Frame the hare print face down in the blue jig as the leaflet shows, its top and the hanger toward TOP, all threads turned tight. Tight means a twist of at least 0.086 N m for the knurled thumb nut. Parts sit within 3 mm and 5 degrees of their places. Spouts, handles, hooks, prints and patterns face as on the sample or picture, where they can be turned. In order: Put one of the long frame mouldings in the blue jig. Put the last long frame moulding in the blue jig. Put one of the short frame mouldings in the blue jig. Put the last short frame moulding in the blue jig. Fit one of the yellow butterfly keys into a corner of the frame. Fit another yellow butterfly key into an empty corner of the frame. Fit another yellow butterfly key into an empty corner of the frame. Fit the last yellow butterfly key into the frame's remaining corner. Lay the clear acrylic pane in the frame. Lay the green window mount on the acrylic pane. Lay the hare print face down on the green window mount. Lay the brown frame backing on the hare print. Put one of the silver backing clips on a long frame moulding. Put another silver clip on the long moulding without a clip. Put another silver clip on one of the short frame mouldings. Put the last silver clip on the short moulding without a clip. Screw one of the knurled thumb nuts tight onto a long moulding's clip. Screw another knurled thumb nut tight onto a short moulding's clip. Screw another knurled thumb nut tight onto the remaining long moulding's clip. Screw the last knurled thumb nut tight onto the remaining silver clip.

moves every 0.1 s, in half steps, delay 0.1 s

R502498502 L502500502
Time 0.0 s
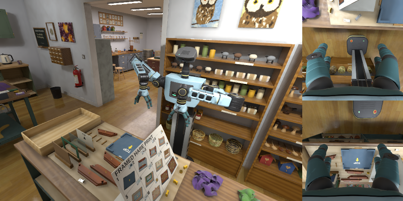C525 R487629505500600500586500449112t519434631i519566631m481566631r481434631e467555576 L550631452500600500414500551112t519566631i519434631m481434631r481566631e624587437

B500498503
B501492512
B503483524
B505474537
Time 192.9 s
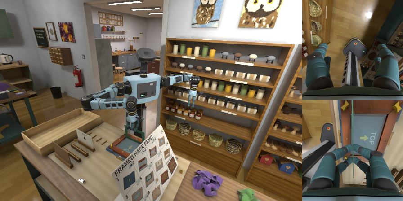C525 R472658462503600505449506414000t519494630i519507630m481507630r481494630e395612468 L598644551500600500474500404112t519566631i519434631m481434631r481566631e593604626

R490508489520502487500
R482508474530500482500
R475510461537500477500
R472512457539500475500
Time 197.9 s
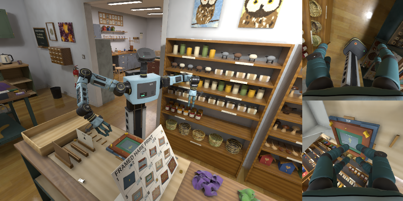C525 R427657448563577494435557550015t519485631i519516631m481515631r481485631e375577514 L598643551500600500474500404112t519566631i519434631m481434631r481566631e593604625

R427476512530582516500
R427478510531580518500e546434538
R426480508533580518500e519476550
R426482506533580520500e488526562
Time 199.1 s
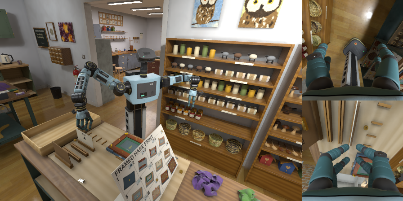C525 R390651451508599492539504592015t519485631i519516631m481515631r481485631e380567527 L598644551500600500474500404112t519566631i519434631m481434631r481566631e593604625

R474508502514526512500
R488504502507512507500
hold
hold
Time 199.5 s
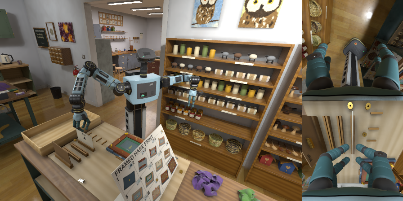C525 R385653451500600500553500585015t519485631i519516631m481515631r481485631e382565521 L598643551500600500474500404112t519566631i519434631m481434631r481566631e593604625

hold
R498512502
R498526502
R498544502
R498554502
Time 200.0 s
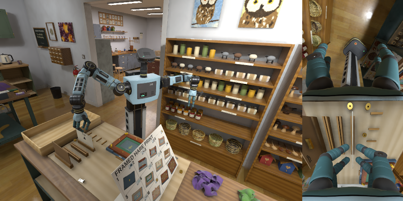C525 R385654452500600500553500585015t519485631i519516631m481515631r481485631e382565520 L598643551500600500474500404112t519566631i519434631m481434631r481566631e593604625

R498552502
R498540502
R498524502
hold
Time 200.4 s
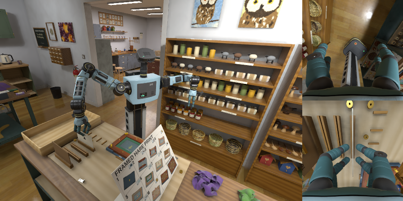C525 R385662452500600500552500585015t519485631i519516631m481515631r481485631e381567516 L598643551500600500474500404112t519566631i519434631m481434631r481566631e593604625

hold
R500500502
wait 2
Rt500505500i500495500m500495500r500504500
hold
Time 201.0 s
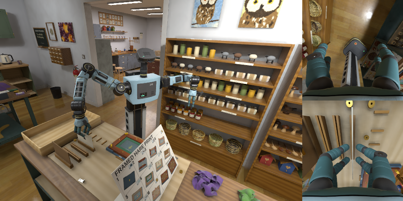C525 R385664452500600500553500585015t519485631i519516631m481515631r481485631e380567516 L598643551500600500474500404112t519566631i519434631m481434631r481566631e593604625

Rt500505500i500495500m500495500r500504500
Rt500505500i500495500m500495500r500504500
Rt500505500i500495500m500495500r500504500
Rt500505500i500495500m500495500r500504500
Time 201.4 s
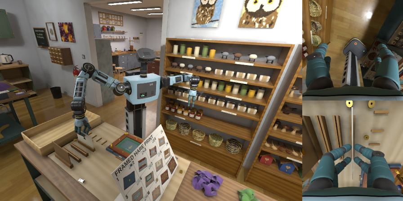C525 R385664452500600500553500585003t519491631i519510631m481510631r481489631e380567516 L598643551500600500474500404112t519566631i519434631m481434631r481566631e593604625

R500490502t500501500i500495500m500498500r500504500
R500474500t500500499i500500499m500500499r500505500
R502456502500498500500t500508496i500489495m500489495r500508496
R508438501500492498500t500514493i500481489m500480489r500517491
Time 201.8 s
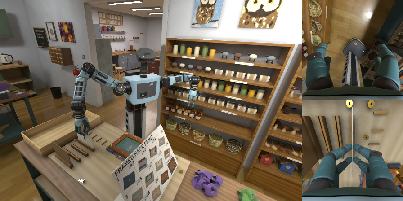C525 R385663452500600500552500585000t519492632i519508632m481508632r481492631e381567516 L598643551500600500474500404112t519566631i519434631m481434631r481566631e593604625

R525438503500474498500t500518490i500474484m500473484r500523485
R549446503500450498500t500517491m500475485e497502523
R569462505502428498500r500522486e482526517
R581472503502418498500t500516492e476534505
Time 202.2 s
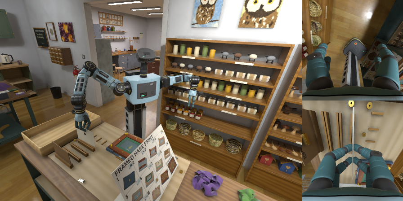C525 R388653452500600500542500591000t519495630i519507631m481506631r481494630e382565520 L598643551500600500474500404112t519566631i519434631m481434631r481566631e593604625

R585478503502414498500e479534495
R587482502500412498500e484526484
R589484504500412498500
R589486504499412496500
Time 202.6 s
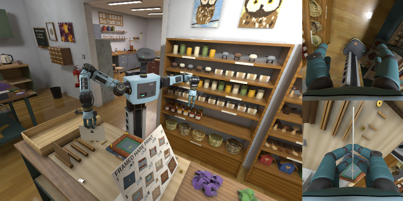C525 R402649452501600501496499600000t519495630i519507631m481506631r481494630e378570521 L598643551500600500474500404112t519566631i519434631m481434631r481566631e593604625

R589488504499412496500
R590490506501412496500
R589492504499414496500
R590494506499414496500
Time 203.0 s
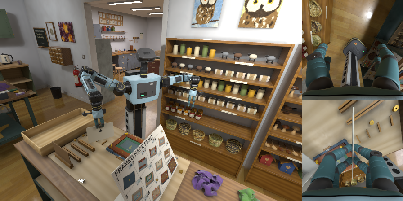C525 R416647453501600501448499585000t519495630i519507631m481506631r481494630e377573515 L598643551500600500474500404112t519566631i519434631m481434631r481566631e593604625

R589496504499414496500
R589496504499412496500
R589498504499412494500
R589500504499412494500
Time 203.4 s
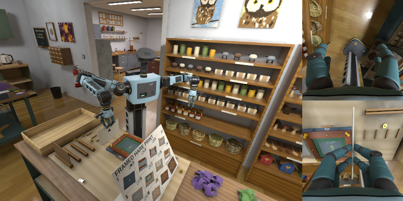C525 R431646453502600502413500550000t519495630i519507631m481506631r481494630e376579504 L598643551500600500474500404112t519566631i519434631m481434631r481566631e593604625

R589500504499414494500
R589502504499414494500
R590504506499414494500
R590506506497412494500
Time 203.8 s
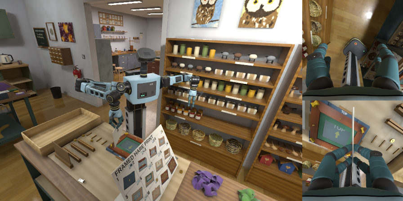C525 R446646454503600503400503502000t519495630i519507631m481506631r481494630e378590490 L598643551500600500474500404112t519566631i519434631m481434631r481566631e593604625

R590506506497414494500
R587508504497416494500
R577506504497426494500e578596435
R561506504497442496500e564556453
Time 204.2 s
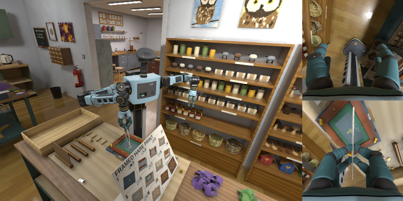C525 R461647454504600504411505454000t519495630i519507631m481506631r481494630e388610474 L598643551500600500474500404112t519566631i519434631m481434631r481566631e593604626

R539504505498460498500
hold
R506500503
R500500502
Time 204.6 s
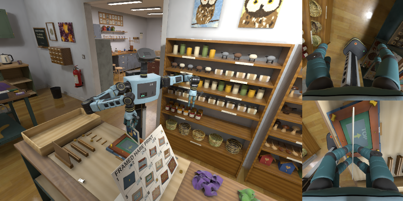C525 R469648454504600504427506432000t519495630i519507631m481506631r481494630e397618468 L598644551500600500474500404112t519566631i519434631m481434631r481566631e593604626

hold
hold
R498514502500500498500
R498528502500498498500
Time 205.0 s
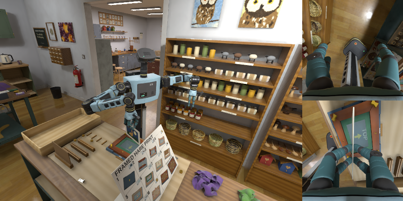C525 R470648454504600504428506431000t519495630i519507631m481506631r481494630e397618468 L598644551500600500474500404112t519566631i519434631m481434631r481566631e593604626

R496538501
R496540501
R498534502
R500526502500498498500
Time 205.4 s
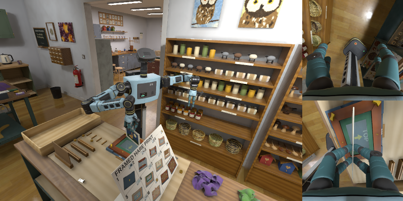C525 R469655454505600504428506430000t519495630i519507631m481506631r481494630e395618469 L598644551500600500474500404112t519566631i519434631m481434631r481566631e593604626

R501518504
R501512506500496500500
R504506512500488500500
R509502519500480500500
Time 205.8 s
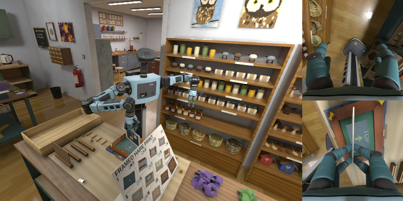C525 R470658455505600504429507429000t519495630i519507631m481506631r481494630e394619470 L598644551500600500474500404112t519566631i519434631m481434631r481566631e593604626

R516500528500470500500
R519500534500464500500
R521500534500468500500
R516500530502478500500t500515492r500523485
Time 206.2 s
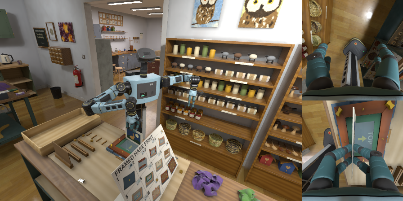C525 R472658458504600505440506420000t519495630i519507631m481506631r481493630e396620469 L598644551500600500474500404112t519566631i519434631m481434631r481566631e593604626

R509502519506490497500
R501504506511496494500
R490508489522498487500
R480510472532498482500
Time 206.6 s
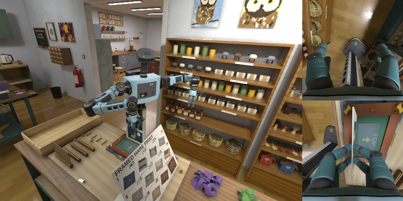C525 R474658462506600508448510415000t519495630i519506631m481505630r481493630e398622468 L598644551500600500474500404112t519566631i519434631m481434631r481566631e593604626

R475514461537500479500
R472518455541500476500m500478487r500525485
R472524455541500476500
R472528457541500476500
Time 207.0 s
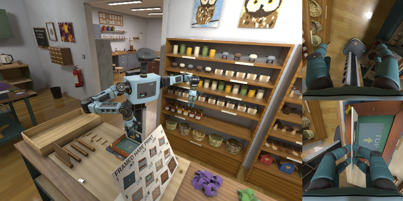C525 R471659456518594528451533419000t519494631i519506630m481505630r481493630e393618471 L598643551500600500474500404112t519566631i519434631m481434631r481566631e593604625

R477528463537500479500
R482528470532500482500t500517491i500476486m500477486r500523486
R490522483521500489500
hold
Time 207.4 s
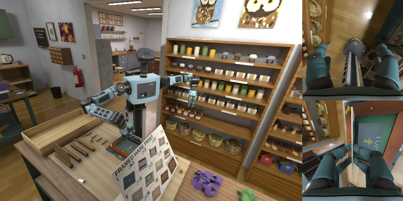C525 R467662450529584546457555428000t519494631i519506630m481505630r481493630e391619473 L598644551500600500474500404112t519566631i519434631m481434631r481566631e593604625

hold
hold
hold
hold
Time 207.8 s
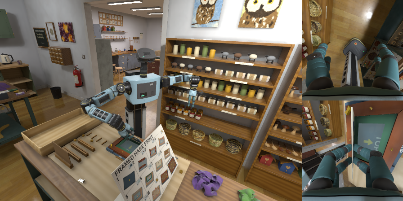C525 R467663449530582548458557430000t519494630i519506630m481506631r481493630e392620472 L598643551500600500474500404112t519566631i519434631m481434631r481566631e593604626

Rt500509496i500487494m500487494r500512494
R498506502t501500500i500501500m500499500r500499500
R495508497t500498500i500502500m500502500r500498500
R491510491502500500500t500496500i500504500m500504500r500496500
R485512482t500490500i500510500m500511500r500490500
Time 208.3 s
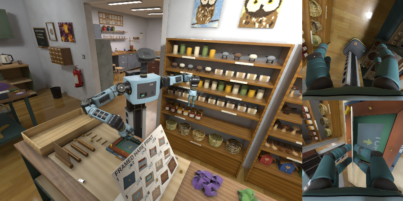C525 R466663449530582548457557430000t519492631i519508631m481508631r481491631e392620472 L598644551500600500474500404112t519566631i519434631m481434631r481566631e593604626

R482514474504502499500t500489500i500510500m500512499r500490500
R480522468506500497500t500493500m500508500r500493500
R478532469508500497500i500503500m500503500
R480540470505500495500
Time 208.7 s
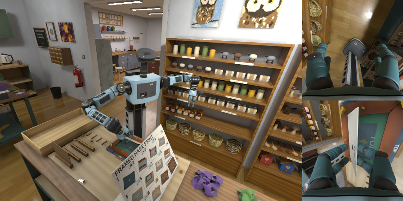C525 R464666445531580551458559431020t519482631i519518631m481518631r481482631e393622472 L598643551500600500474500404112t519566631i519434631m481434631r481566631e593604626

R480546474
R485546478498500500500
R488546484496500503500
R490542487494500503500
